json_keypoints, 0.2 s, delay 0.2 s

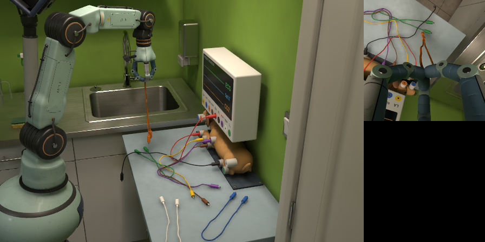R 377 248 331, 0 0 -100, -1 100 0, 0, tips 0 -6 133, 8 4 134, -6 3 134. Camera 130 -1302 887, 23 88 -43, 97 -25 -1
{"arm": {"points": [377.2, 248.7, 450.7, 377.0, 238.1, 330.8, 376.9, 258.1, 330.7], "thumb": [0.0, -6.2, 132.9], "index": [7.9, 3.6, 134.0], "middle": [-5.8, 2.6, 134.0]}}

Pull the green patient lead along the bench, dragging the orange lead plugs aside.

{"arm": {"points": [402.9, 272.0, 459.1, 404.6, 261.5, 339.1, 400.5, 281.1, 339.1], "thumb": [0.0, 0.3, 127.8], "index": [-2.3, -1.2, 125.9], "middle": [4.8, -3.0, 126.0]}}
